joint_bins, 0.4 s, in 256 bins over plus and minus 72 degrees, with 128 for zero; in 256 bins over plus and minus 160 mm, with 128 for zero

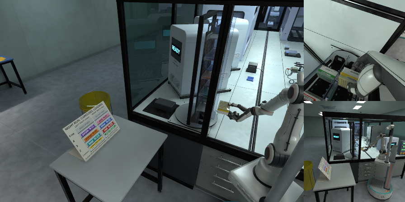R joints 39 4 135 -82 -50 -113, 591 -170 250, 95 31 1, 1 0 -100, 44, tips 22 34 176, 34 99 178, 9 99 178, -14 61 79, -32 59 72. Torso joints 581. Base. Camera -278 898 1094, 78 -34 -53, -40 -92 -1

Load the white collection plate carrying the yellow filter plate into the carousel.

114 134 122 136 142 125 54 128 128 128 128 128 128 128 128 128 128 128 128 128 128 128 128 128 128 128
